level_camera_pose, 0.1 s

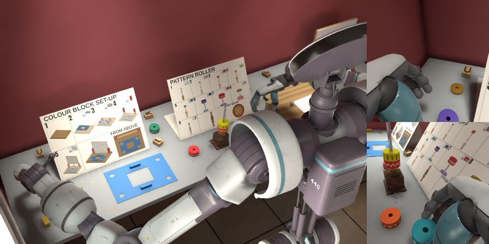R 419 1389 1513, -10 91 -40, -98 -1 21, 41, tips 22 26 153, 34 89 155, 9 86 154. L -557 1356 1058, 14 91 39, 93 1 -36, 68, tips 21 -14 153, 33 -102 155, 9 -102 154. Base. Camera 1467, 1 70 72, 100 -2 0
R605847628490591460402499521041t500500500i500500500m500500500 L361839514514591539593501464068t500500500i500500500m500500500 B500500500

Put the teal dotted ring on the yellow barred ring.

R597837623488591460404499527027t502518497i498491498m500492498 Lm500499500
